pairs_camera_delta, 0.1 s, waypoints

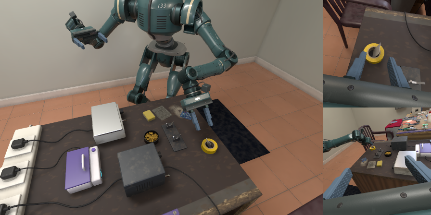R -325 -312 795, 69 60 -39, -71 46 -54, 110. L 167 69 650, 31 95 -5, -94 29 -19, 44. Camera 574, 2 -74 -67

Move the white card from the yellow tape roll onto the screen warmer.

R: position x=+0 y=+0 z=+0 | L: position x=+9 y=+17 z=+1 rotation rx=+0.0 ry=+0.5 rz=+0.0
